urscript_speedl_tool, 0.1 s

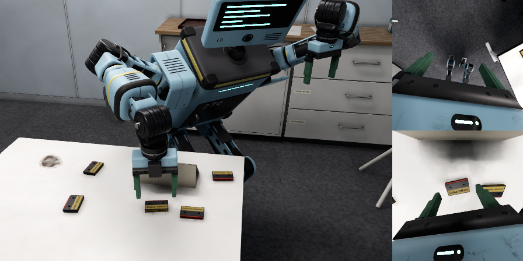R -94 604 797, 0 100 -1, 100 0 10, 82. L 414 409 1173, 0 100 0, -84 0 -54, 110. Camera 652, 1 46 89, 100 -2 0

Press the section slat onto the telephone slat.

speedl(in_tool([0.003, -0.003, 0.047, 0.00, -0.01, 0.04]), a=5) # right
rq_move(65) # right
speedl(in_tool([0.000, 0.000, 0.000, 0.00, 0.00, 0.00]), a=5) # left
rq_move(0) # left
